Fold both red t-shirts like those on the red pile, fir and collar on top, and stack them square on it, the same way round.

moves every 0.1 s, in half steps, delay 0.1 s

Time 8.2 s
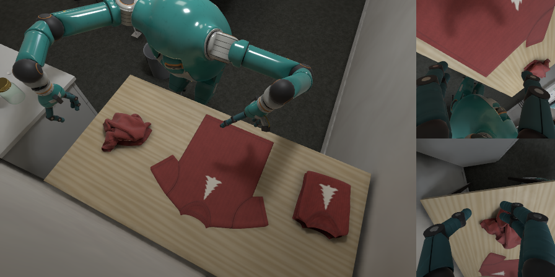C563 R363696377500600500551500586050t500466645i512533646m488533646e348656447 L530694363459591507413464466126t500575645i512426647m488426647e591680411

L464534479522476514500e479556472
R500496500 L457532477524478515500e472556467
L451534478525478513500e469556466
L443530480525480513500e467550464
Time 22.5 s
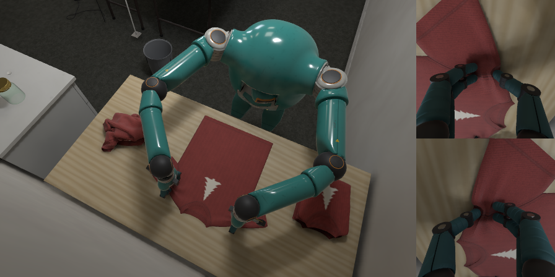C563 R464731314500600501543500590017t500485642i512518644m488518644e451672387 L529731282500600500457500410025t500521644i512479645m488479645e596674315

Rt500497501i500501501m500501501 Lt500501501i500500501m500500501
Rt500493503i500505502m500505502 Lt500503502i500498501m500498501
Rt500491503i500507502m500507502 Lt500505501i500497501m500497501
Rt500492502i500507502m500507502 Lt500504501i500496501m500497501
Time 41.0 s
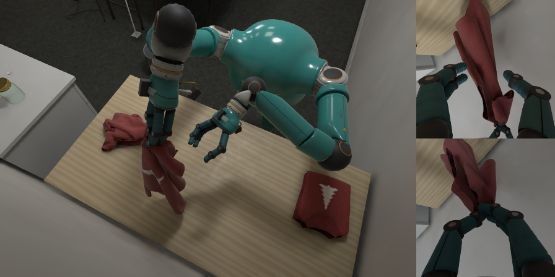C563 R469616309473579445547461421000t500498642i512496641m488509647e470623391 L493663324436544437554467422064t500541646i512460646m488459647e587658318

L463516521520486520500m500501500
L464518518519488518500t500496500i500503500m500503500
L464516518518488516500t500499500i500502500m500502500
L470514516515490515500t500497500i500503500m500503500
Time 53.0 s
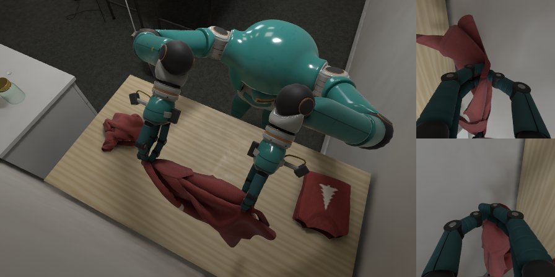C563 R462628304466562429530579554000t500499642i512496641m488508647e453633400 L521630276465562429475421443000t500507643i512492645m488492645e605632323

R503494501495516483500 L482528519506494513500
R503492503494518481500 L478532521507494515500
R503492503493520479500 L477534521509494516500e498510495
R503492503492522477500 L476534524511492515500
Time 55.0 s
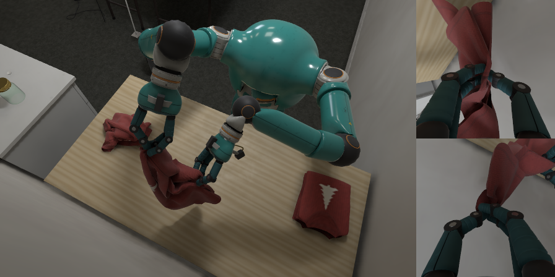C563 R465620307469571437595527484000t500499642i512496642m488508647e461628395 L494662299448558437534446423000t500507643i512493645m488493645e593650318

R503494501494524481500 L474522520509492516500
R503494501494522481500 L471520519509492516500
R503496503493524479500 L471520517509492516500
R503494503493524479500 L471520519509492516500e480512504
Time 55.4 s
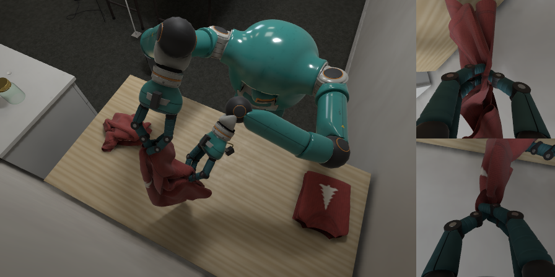C563 R466619307469573439594512467000t500499642i512496642m488508647e463627393 L488666303445556438545457422000t500507643i512493645m488493645e588655319

R503494503494524481500 L473520519509492516500
R503494503494524481500 L473518519507494516500
R503494501494524481500 L473518519507494516500
R503494501494524481500 L471518519509492516500
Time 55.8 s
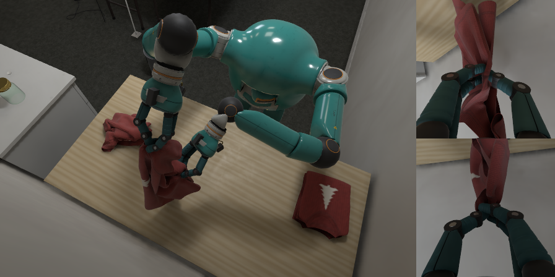C563 R467618308469574441586496450000t500499642i512496642m488508647e465626392 L481670307442553438554468422000t500507643i512493645m488493645e583658320

R503494503494522481500 L471516517509492516500
R503496503494522481500 L471516517509492516500
R503496503494522481500 L471516519509492516500
R503496503493524479500 L471516517509492516500
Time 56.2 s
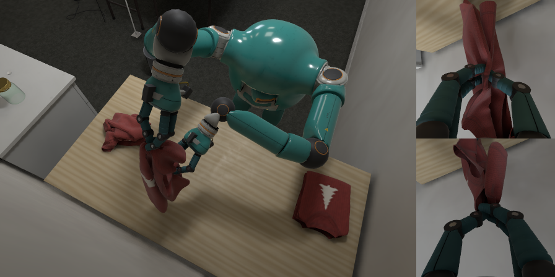C563 R467617308470576443575481436000t500499642i512496642m488508647e468625391 L475674311440550438561480424000t500507643i512493645m488493645e578663321

R503496503494524481500 L472514517509494516500
R503496501495522483500 L474514516508494514500
R503496501495520483500 L476510515506494513500
R503496501496516486500 L479508512505494511500
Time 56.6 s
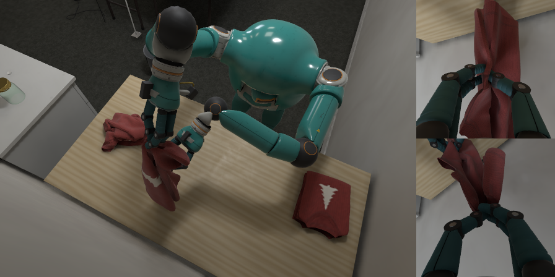C563 R468616309472578444559468426000t500499642i512496642m488508647e470625391 L469677315437547438567492426000t500507643i512493645m488493645e572668324

R501498502496512491500 L484506509506496508500
R501498502497508493500 L489504505504498505500
R500498500498504496500 L495504502502498504500
R502498499499502498500 L498502501
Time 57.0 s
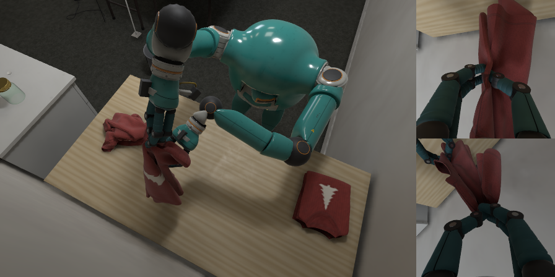C563 R468616309473579444548461421000t500499642i512496642m488508647e470624390 L465679317436545438570499428000t500507643i512493645m488493645e569670326

hold
hold
hold
hold
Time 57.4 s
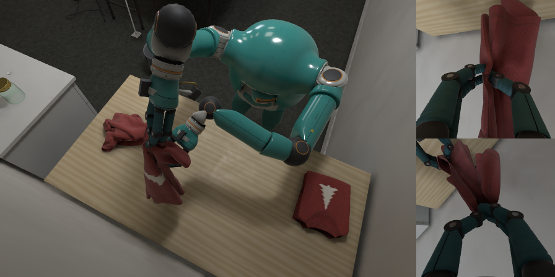C563 R469615309473579444547460421000t500499642i512496642m488508647e471624390 L465679317436545437570500429000t500507643i512493645m488493645e569670326

hold
hold
hold
hold
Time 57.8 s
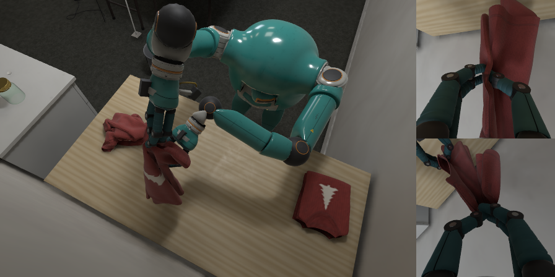C563 R469615309473579444547460421000t500499642i512496642m488508647e471624390 L465679317436545437570500429000t500507643i512493645m488493645e569670326

hold
L501500502t500494498
Lt500496499i500503499m500504499
L502502504t500501500i500499500m500499500
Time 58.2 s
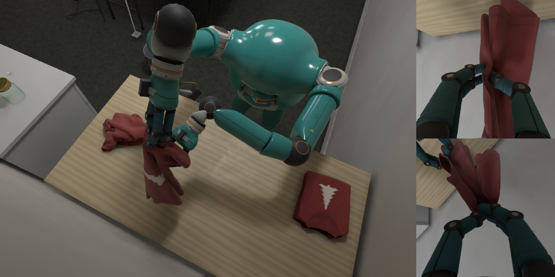C563 R469615309473579444547460421000t500499642i512496642m488508647e471624390 L465679317436545437570500429000t500507643i512493645m488493645e569670326

L503502503t500507502i500494502m500494501
L503502501t500506502i500495502m500496501
L503502501t500510502i500491501m500492501
L503502503t500503500i500497500m500497500
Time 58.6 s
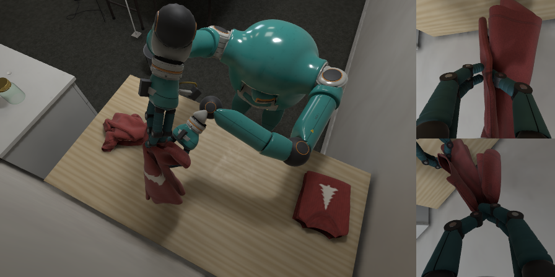C563 R469615309473579444547460421000t500499642i512496642m488508647e471624390 L465679317436545437570500429007t500512645i512489647m488489646e569671326

Lt500505500i500495500m500494500
L501502502t500503500
Li500497500e502492499
hold
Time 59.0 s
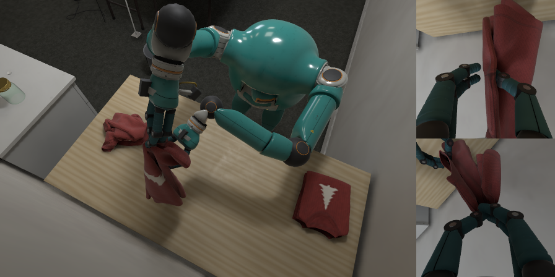C563 R469615309473579444547460421000t500499642i512496642m488508647e471624390 L466680318436545437570500429018t500518645i512483647m488483646e569671325

L500498500
hold
hold
hold
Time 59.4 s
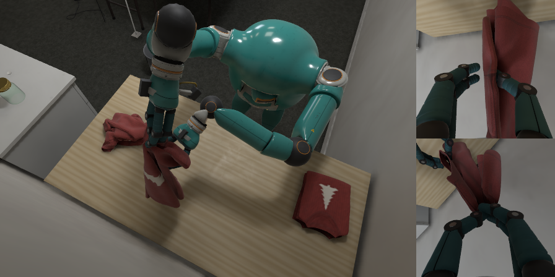C563 R469615309473579444547460421000t500499642i512496642m488508647e470624390 L466680318436545437570500429020t500519646i512482647m488482646e569670325

hold
hold
hold
hold
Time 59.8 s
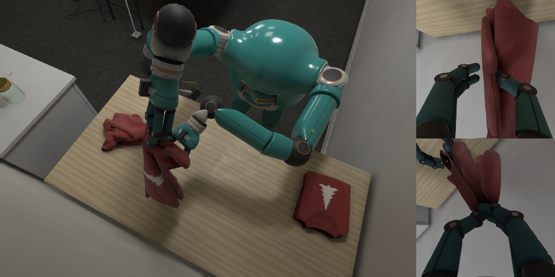C563 R469615309473579444547460421000t500499642i512496642m488508647e470624390 L466680318436545437570500429020t500519646i512482647m488482646e569670325

hold
hold
hold
L499500503
L497500503t500499500
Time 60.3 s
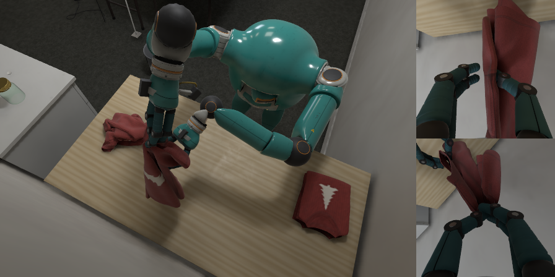C563 R469615309473579444547460421000t500499642i512496642m488508647e470624390 L465680318436545437570500429020t500519646i512482647m488482646e569670325

L494500507m500501500
L491500510m500501500
L490500513i500501500
L490500513i500501500
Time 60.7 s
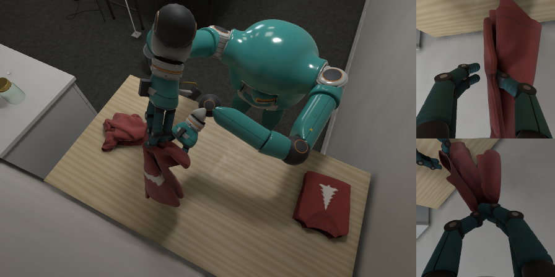C563 R469615309473579444547460421000t500499642i512496642m488508647e470624390 L464680320436545437570500429018t500518646i512482647m488482646e567670327

L490500511t500496498i500503499m500502499
L491500510t500499500i500499500m500499500
L493500510i500501500m500501500
L496500506
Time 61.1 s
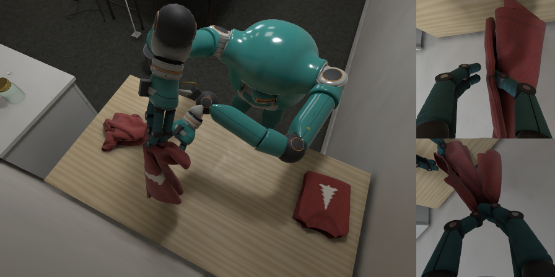C563 R469615309473579444547460421000t500499642i512496642m488508647e470624390 L462680322436545437570500429016t500517645i512483646m488483646e565669328

hold
hold
hold
hold
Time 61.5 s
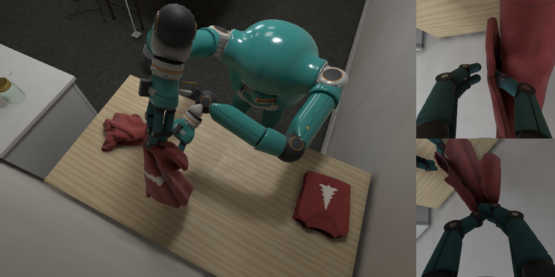C563 R469615309473579444547460421000t500499642i512496642m488508647e470624390 L462680323436545437570500429016t500517645i512484646m488484646e565669329

hold
hold
hold
hold
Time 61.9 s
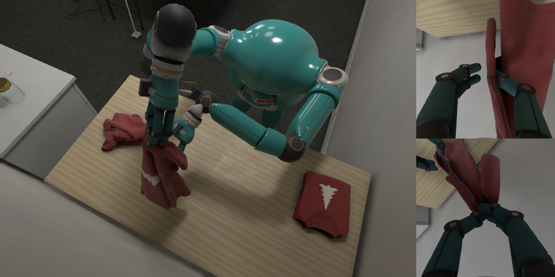C563 R469615309473579444547460421000t500499642i512496642m488508647e470624390 L462680323436545437570500429016t500517645i512484646m488484646e565669328

hold
Lt500499500
L497500499t500498499
L497500497t500495498i500503499m500503499
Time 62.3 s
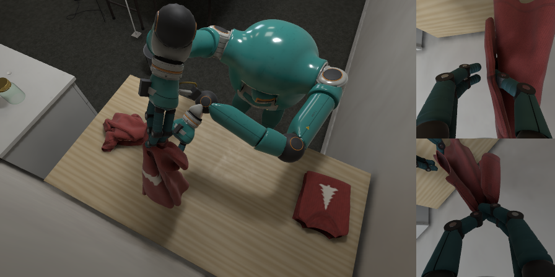C563 R469615309473579444547460421000t500499642i512496642m488508647e470624390 L462680323436545437570500429015t500516645i512484646m488484646e565669328

Lt500496500i500504500m500504500
hold
Li500503501m500503501
Lt500498499i500502499m500502499
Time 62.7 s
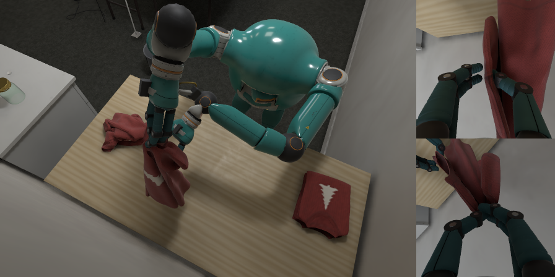C563 R469615309473579444547460421000t500499642i512496642m488508647e470624390 L461680322436545437570500429008t500512645i512488646m488487646e565669329

Lt500499500i500501500m500502500
Lt500497499i500502499m500502499
Lt500499501i500502501m500502501
Lt500497501i500504501m500504501
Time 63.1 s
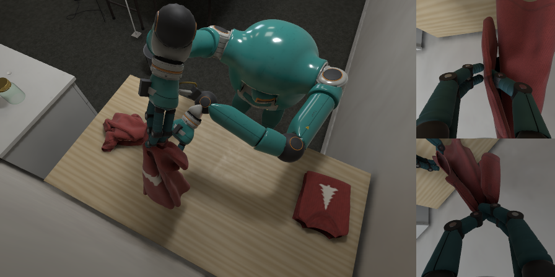C563 R469615309473579444547460421000t500499642i512496642m488508647e470624390 L461680322436545437570500429004t500510645i512489646m488489646e565669329

Lt500497501
Lt500495500i500505500m500505500
Lt500494500i500506500m500506500
Lt500494499i500507499m500506499
